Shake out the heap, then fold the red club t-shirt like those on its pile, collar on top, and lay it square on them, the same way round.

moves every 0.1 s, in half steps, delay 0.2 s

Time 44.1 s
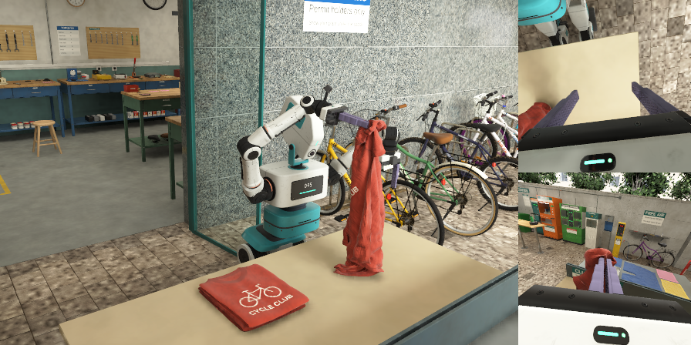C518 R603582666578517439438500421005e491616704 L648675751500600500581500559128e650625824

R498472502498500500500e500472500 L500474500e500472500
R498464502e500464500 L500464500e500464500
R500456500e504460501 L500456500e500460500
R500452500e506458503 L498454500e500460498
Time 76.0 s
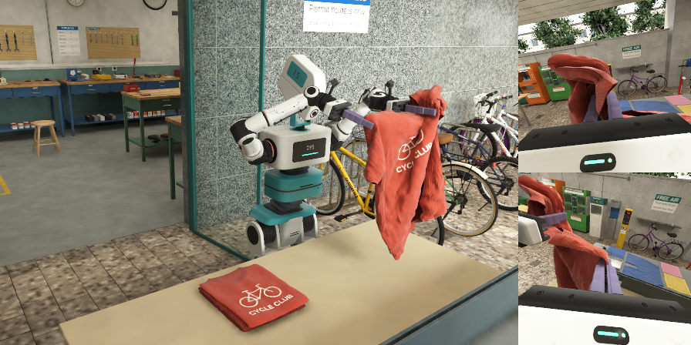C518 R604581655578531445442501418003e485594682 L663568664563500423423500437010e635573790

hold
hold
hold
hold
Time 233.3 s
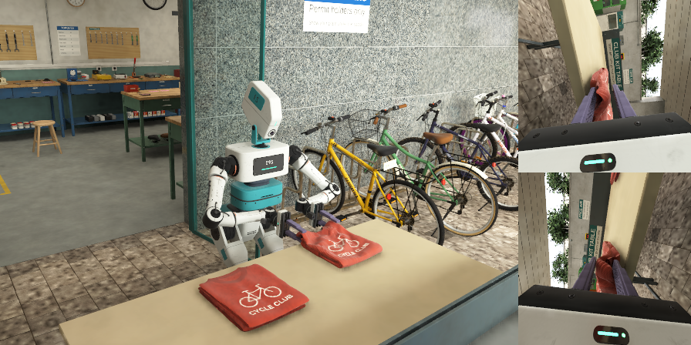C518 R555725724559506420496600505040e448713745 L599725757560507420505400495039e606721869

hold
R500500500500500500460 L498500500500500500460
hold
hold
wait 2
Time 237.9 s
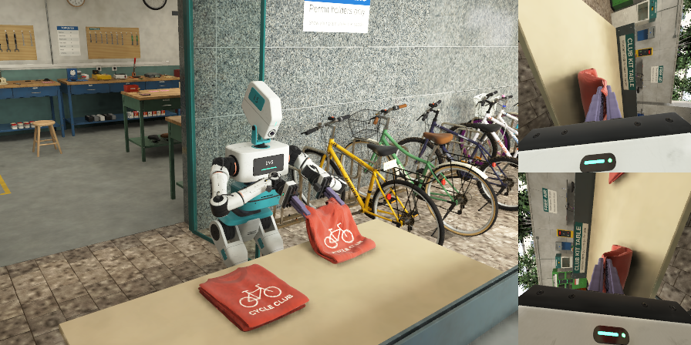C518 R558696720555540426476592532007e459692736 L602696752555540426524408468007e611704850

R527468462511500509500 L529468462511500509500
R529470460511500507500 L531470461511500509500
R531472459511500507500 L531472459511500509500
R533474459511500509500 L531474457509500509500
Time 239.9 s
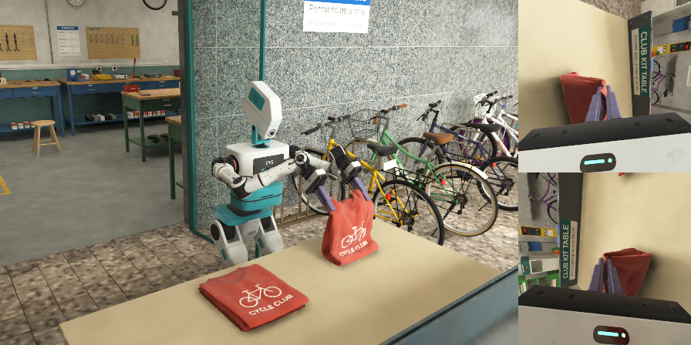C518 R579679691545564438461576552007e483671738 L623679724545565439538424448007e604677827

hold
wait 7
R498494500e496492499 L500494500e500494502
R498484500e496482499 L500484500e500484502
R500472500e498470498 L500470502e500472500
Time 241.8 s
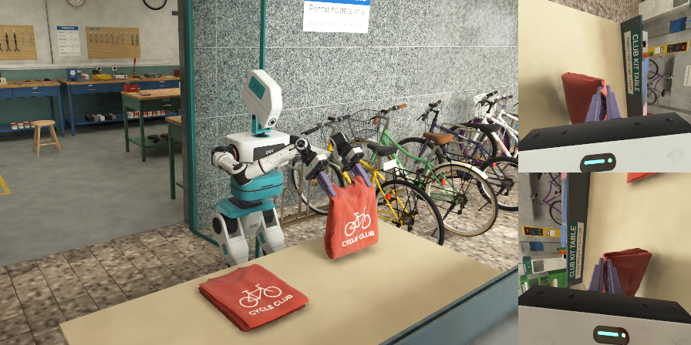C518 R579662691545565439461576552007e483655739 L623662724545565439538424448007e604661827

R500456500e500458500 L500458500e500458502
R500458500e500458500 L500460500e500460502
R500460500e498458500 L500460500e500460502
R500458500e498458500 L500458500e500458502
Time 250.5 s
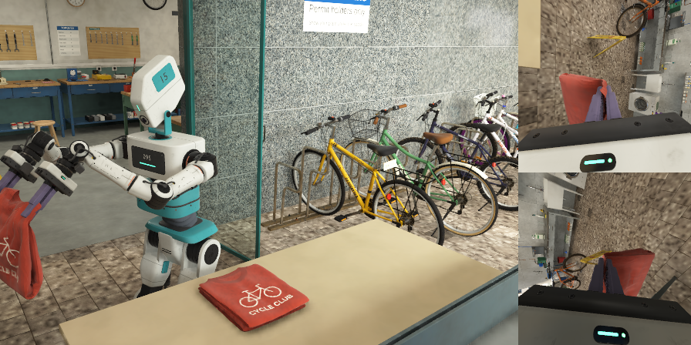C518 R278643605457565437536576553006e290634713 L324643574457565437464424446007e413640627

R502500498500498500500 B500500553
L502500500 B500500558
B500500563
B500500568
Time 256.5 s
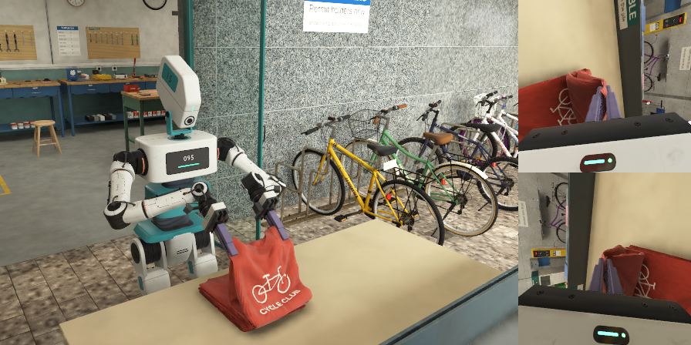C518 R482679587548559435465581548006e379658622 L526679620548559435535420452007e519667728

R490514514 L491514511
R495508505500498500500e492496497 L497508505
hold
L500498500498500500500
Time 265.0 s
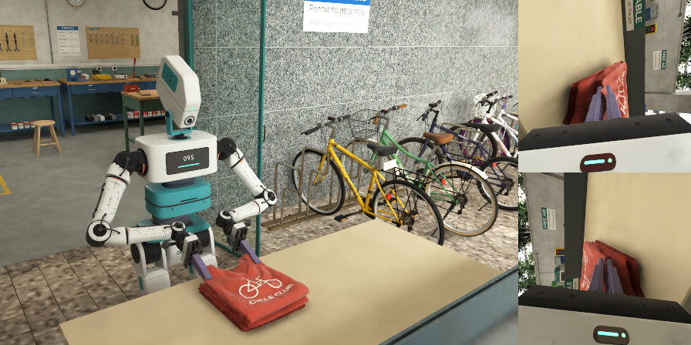C518 R458720617555538425478593531006e353684636 L502720649555538426522407470007e510693760

L502498498
hold
hold
hold
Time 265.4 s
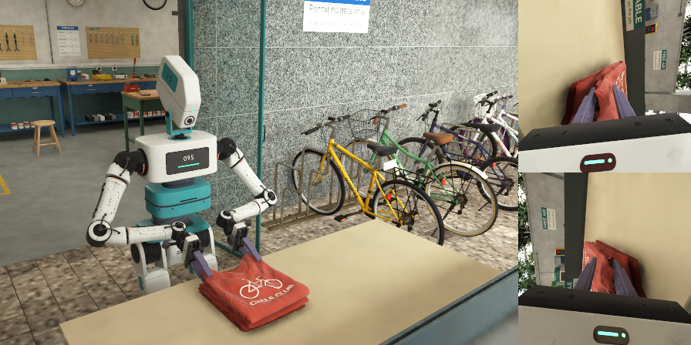C518 R459719617555538425478593530038e354684636 L503719649555538426522407470038e510693760

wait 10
R495500507 L495500509
R488500514 L490500515
R481502521 L485500524
R475502524 L482502531
R473500526500498500500 L483502535
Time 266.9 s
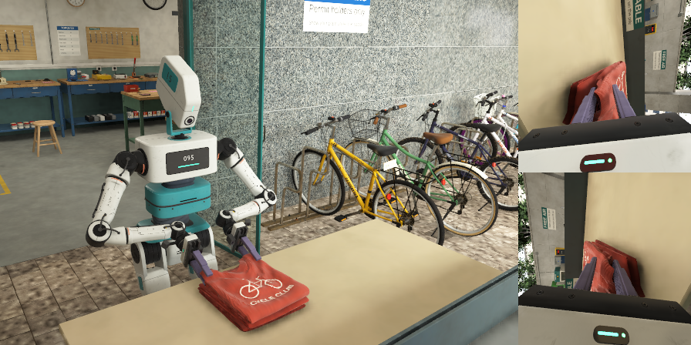C518 R458719618555538426478593530038e353685637 L502719650555538426522407470038e510693761

R473500526500498502500 L483500535
R473500524 L485500534502500500500e502498516
R471502522 L486500534
R468500520502500502500 L491500536502500502500
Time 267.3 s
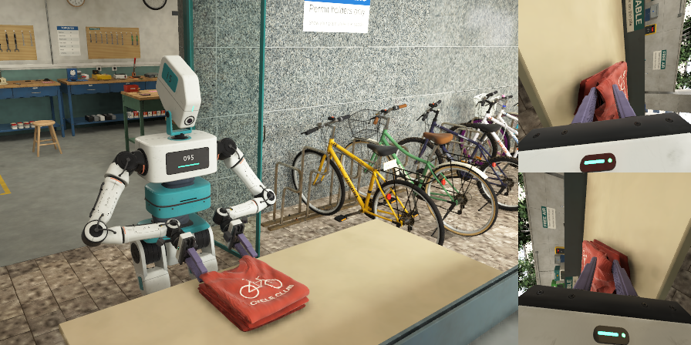C518 R453720623556538426477593530038e349685638 L499720657555538425522407470038e509694765

R468500516 L493500535
R467498513502500502500e479488497 L497498535502500502500
R467496509505500503500 L499498536505500503500
R472496504 L502498530
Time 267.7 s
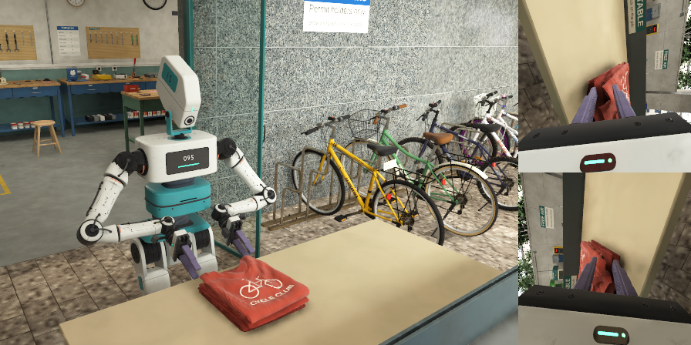C518 R445720628555539427476592531038e344685639 L496719665555539426523408468038e510693770

R482498500502502502500 L503496520502498502500
R492500499
R498500500500500500500
hold
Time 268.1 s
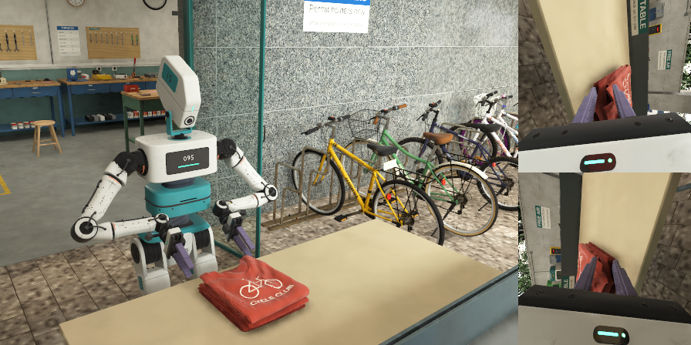C518 R439719630555542428475591533038e339682639 L496719672554542427525409466038e512692775

hold
R500486500502500502500 L502486502502500502500
R500470498505500503500 L505472503505500503500
R500456498507500507500 L508458503509502505500
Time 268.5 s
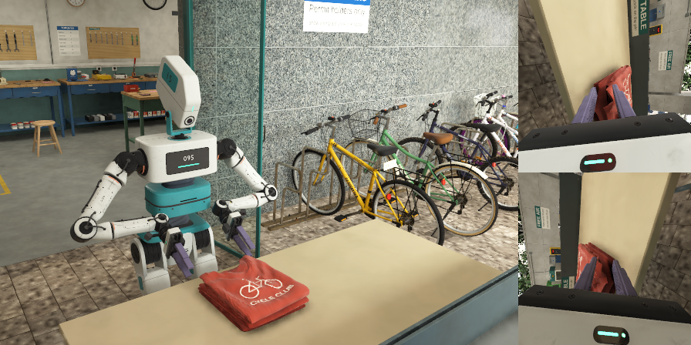C518 R439719630554542427475591534038e339682639 L496719672554542427525409466038e512692775

R501448496509502509500 L510448501511500507500
R507448491513502508500 L509448495511500509500e517484465
R511452488513500508500 L508452487512500511500e518484455
R518454481514500510500 L515452478514500510500
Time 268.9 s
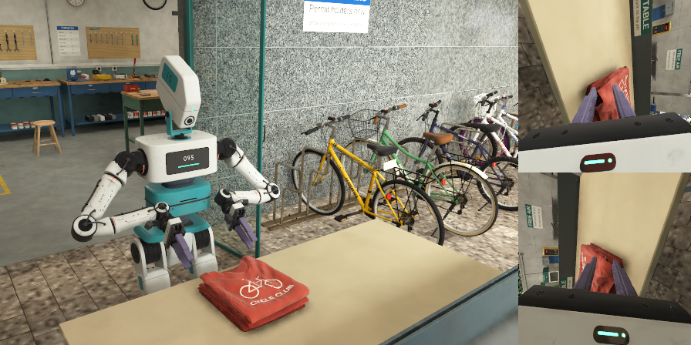C518 R439708629551550430470587540038e341679636 L498709673552550430529413460038e514690773

R527454474514500510500 L520454469515500510500
R532460469514500510500 L523460463515500510500
R532466467515500510500 L523466461514500510500
R534472469515500510500 L523472461514500510500
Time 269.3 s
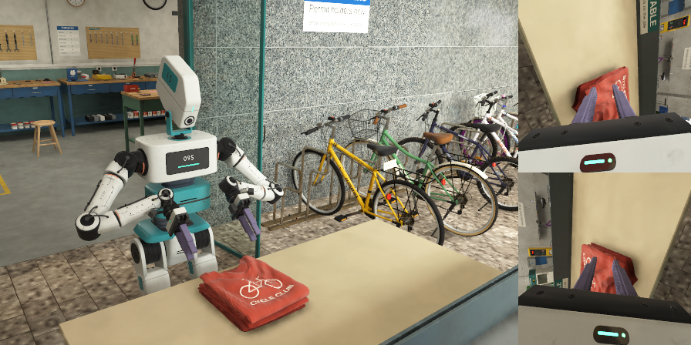C518 R444698624547561436464580548038e348674630 L501698667547561436536421451038e518686761

R534476471514500510500e544472480 L523476461514500510500
R536480469514500510500 L522480457514500510500
R540482466515500510500 L522482455514500510500
R542486464515500510500 L524486452514500510500
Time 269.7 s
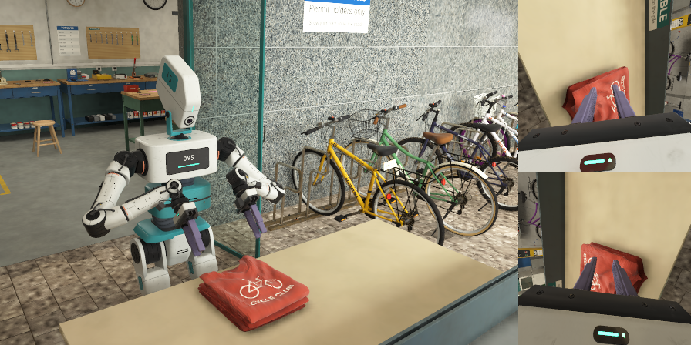C518 R451692617542571443457570557038e357668625 L506692658542571444542430442038e520681749

R542490464514500510500 L524490452514500510500
R535494473511500509500 L519494461511500509500
R524496481507500505500 L512496472507500505500
R511498490 L506498485502500502500
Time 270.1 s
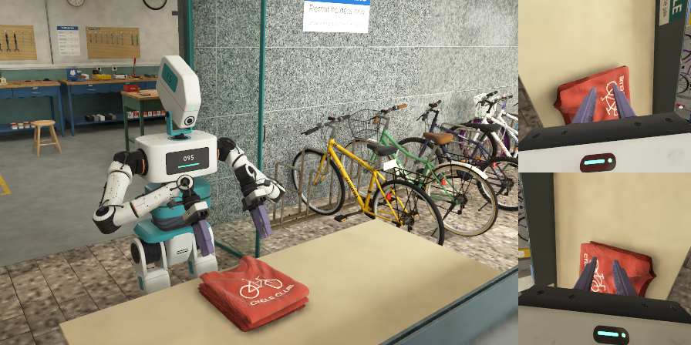C518 R460689609535580452452559565038e368663623 L511689648536580452547440435038e519675737

hold
R500500500
R500500500500500500500
hold
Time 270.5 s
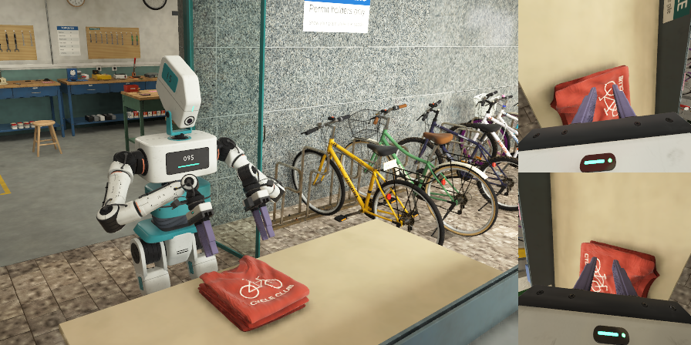C518 R463689608534582454451557566038e372662622 L512689645534582454548443434038e519673733

R502500498500500500540 L502500500500500500540
R509496491495500497540 L503496494495500497540
R520490483491498491540 L504490487489500493540
R531486478484498488540 L505488481485502490540
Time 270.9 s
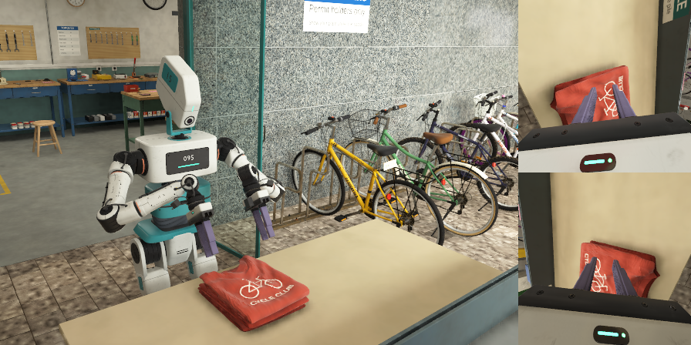C518 R463689607534582454451558566040e372662622 L513689645535582454548442434038e519673733

R539486473482498486540 L509488479482502486540
R543486472480498485540 L507490477480502487540
R541488474480498485540 L505490479480502487535
R537490479480498485500 L505492481480502485500
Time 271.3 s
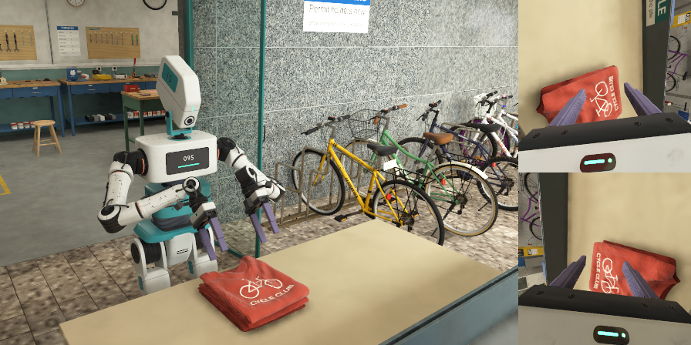C518 R470686602542572445456569557099e373662623 L514687641541572444542431442103e519674735

R536492483480498485500 L504494483478502485500
R536492485482498484500 L500494486478502487500
R536494485482496484500 L497494490480502487500
R535496489479496483500 L495498491480502487500
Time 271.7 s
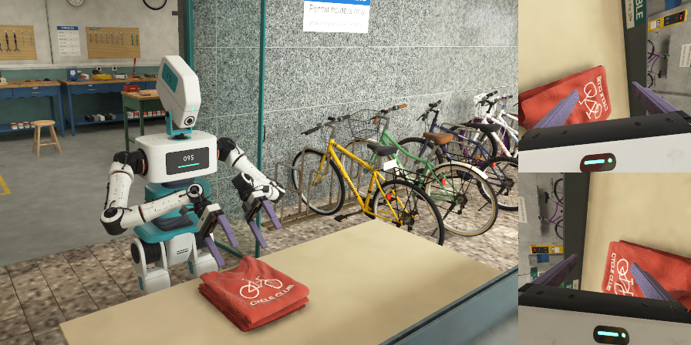C518 R479684597550558436464582545128e374665624 L515685636547557433533418453127e519677740

R533500493479498483500 L493502491480502487500
R536504495482498484500 L495504493480502487500
R534506495482498484500 L495508493478502487500
R532510498480498485500 L493512493478502485500
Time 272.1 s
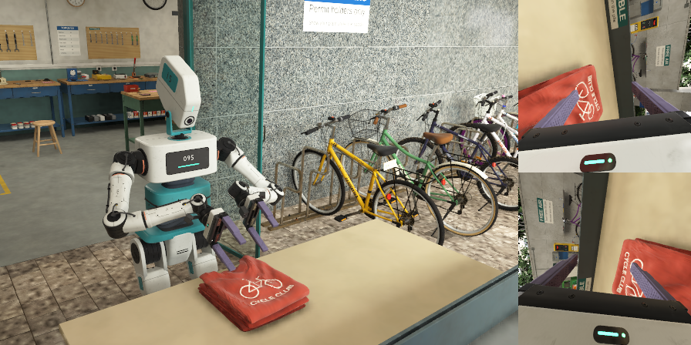C518 R487683595558541429474591532128e375669626 L514685634551541424523409466127e518681745

R528512500480498485500 L493514495480502485500
R525516503482498484500 L493516495482502486500
R523520503484498486500 L492520497482502488500
R516528502486498488500 L492526499483502490500
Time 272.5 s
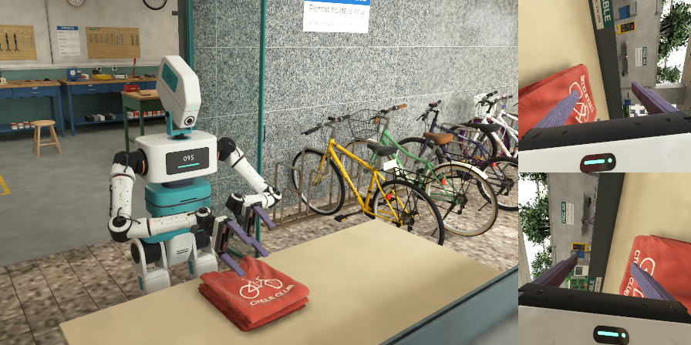C518 R493686595563523425485597517128e377675630 L513687633553522418512403481127e515686750

R513538504488500489500 L492534501487500492500
R506544503493500493500 L494538501493500495500
R502544502e502512512 L498540500
R500544500e501508508 L500542500
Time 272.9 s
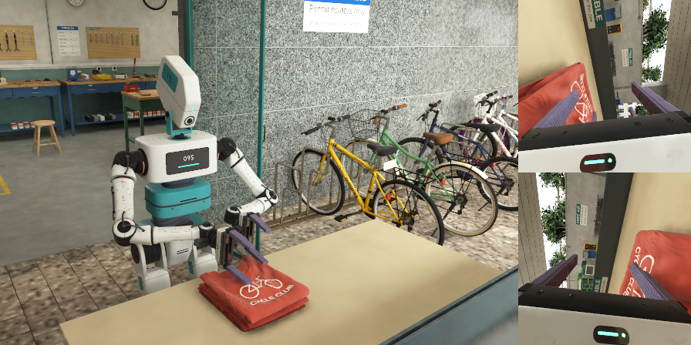C518 R497692595565511424493599508128e379681635 L511693633554510416506401492127e512691755

R500544500e503512510 L500540500
R500538500 L500532500
R500524500 L500522500
R500512500 L500512500
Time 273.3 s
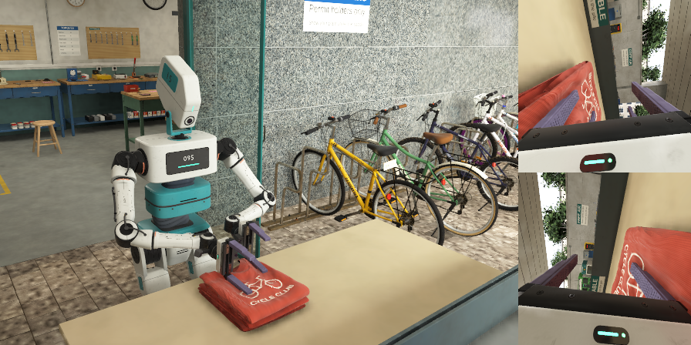C518 R497702596565509424495600507128e380684637 L511702633554509416505400493127e509694756

hold
L502502500
hold
hold
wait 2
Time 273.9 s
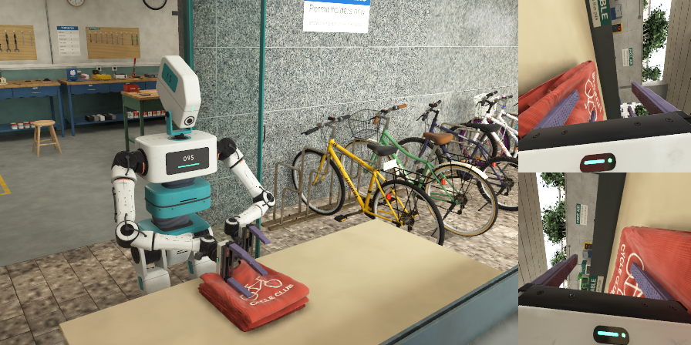C518 R497705596565509425494600507128e380685638 L511705633554509416505400492127e508694756

hold
R500500500498500500500
hold
R500494500 L500494500
R500482498 L500480500
R500464498 L500464500e511488494
R500446500 L500450500e517484494
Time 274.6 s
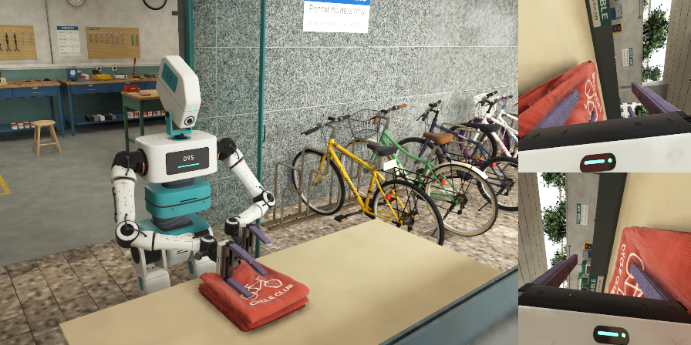C518 R497705596565509424494600507128e380685638 L511705633554509416505400492127e508694756

R498440500500500502500 L500444500500500502500e517484492
R496444501505500503500 L502446502505500503500
R490448501509502507500 L503450504511498507500
R479456507516504514500 L503456506516498512500
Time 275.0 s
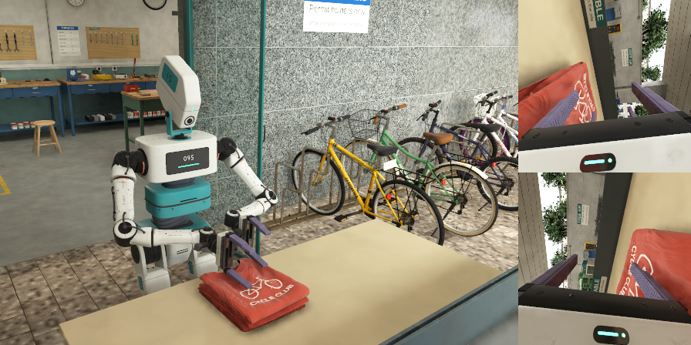C518 R497694596565510425493600507128e379682635 L511694633554510416506400492127e511691755

R463462511521504517500 L501464510520498513500
R452466515521502517500e480464472 L500468514524498515500
R446470517521502517500 L498470516524496515500
R446474519523504517500 L498474516522496515500
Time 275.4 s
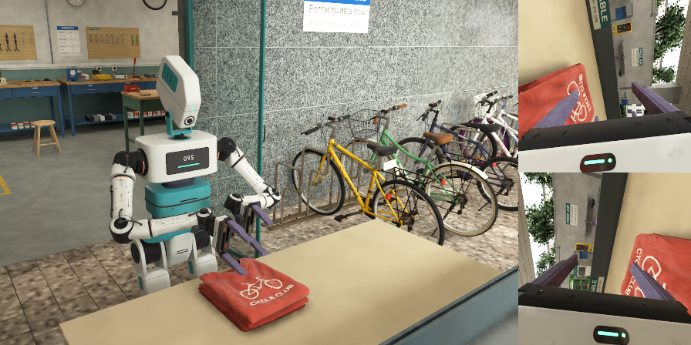C518 R493685597562521425486598516128e378676631 L511685634554521418512402483127e515687750

R450478521523504517500 L498476518523498517500
R454480518523504517500 L498478518523498517500
R458482518523502517500 L498480516524498515500
R460482520523502517500 L498482516524498517500
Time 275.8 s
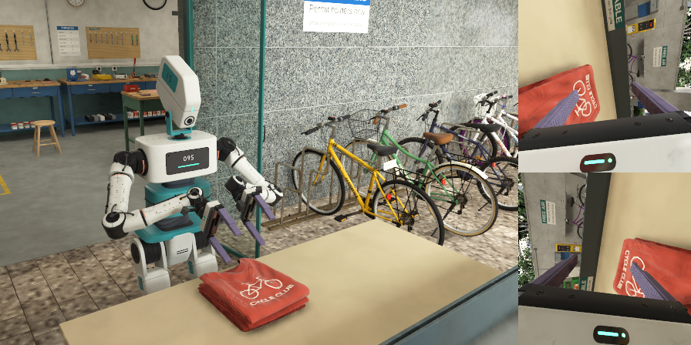C518 R482678601557541429474591532128e374669626 L511679638552541425524409466127e517681743

R460482520523504519500 L498482518523496517500
R463484521523504519500 L498484518523496517500
R465486521523502517500 L498486518523498517500e504464467
R465488521523502517500e509470491 L496486519524498515500e508458471
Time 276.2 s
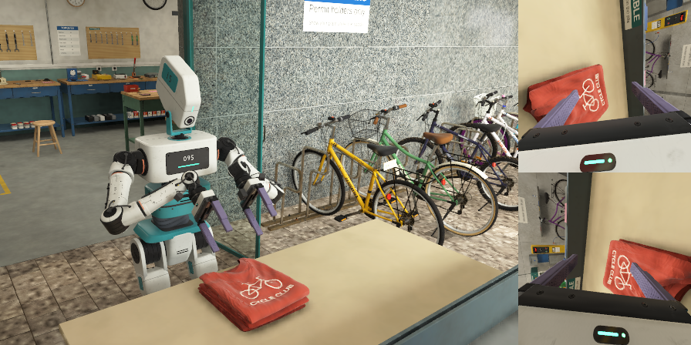C518 R471674606548562438462578549128e375663623 L511674642545563436537422449127e518675734

R468490518520502515500e505464489 L498488518522498513500e507462475
R476492513516502512500e503468490 L498492512516498512500e508468487
R485496510509502507500e501478494 L499496508509498507500e509476495
Le506488499
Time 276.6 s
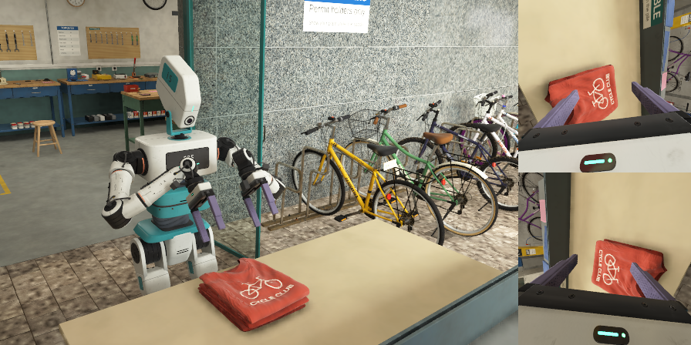C518 R463671611538577449453563562128e377657621 L510671647537578449546437437127e518667727

R500502500502500502500
hold
R500500500500500500500
hold
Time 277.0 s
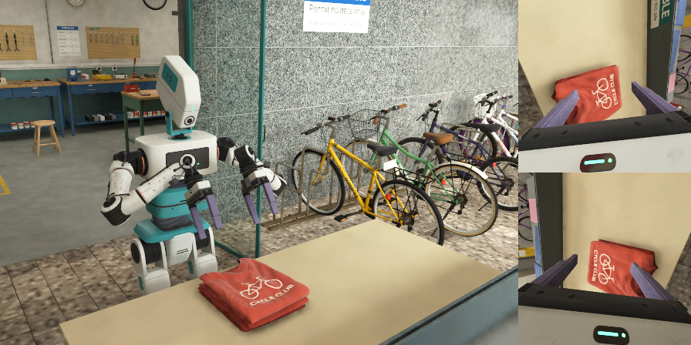C518 R461670612535581452452559564128e377654621 L510670648535581453548441435127e520664727

R500500500
hold
hold
hold
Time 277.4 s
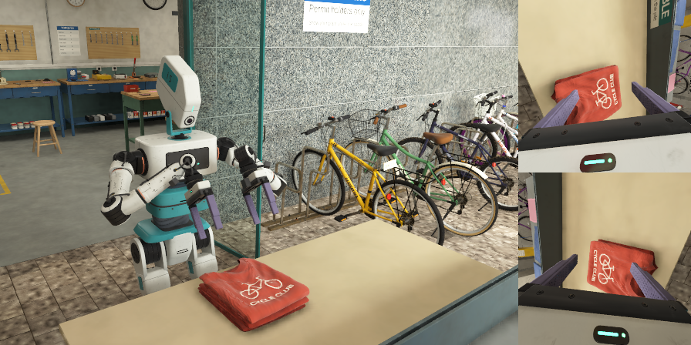C518 R461670612535581452452559565128e377654621 L510670648536581453548441435127e520664727

hold
hold
hold
hold
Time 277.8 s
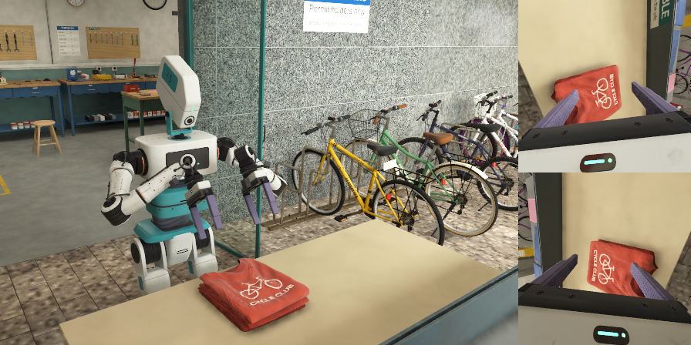C518 R461670612535581452452559565128e377654621 L510670648536581453548441435127e520664727

hold
hold
hold
hold
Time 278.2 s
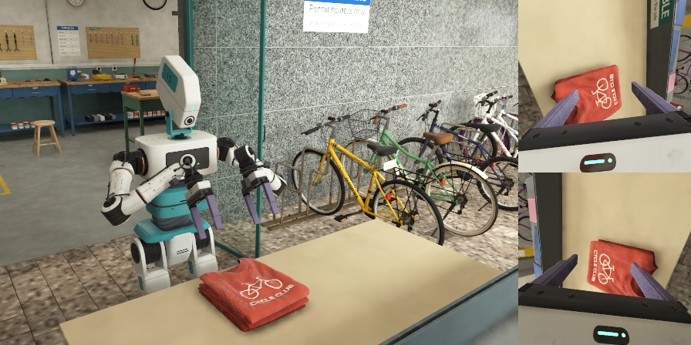C518 R461670612535581452452559565128e377654621 L510670648536581453548441435127e520664727

done
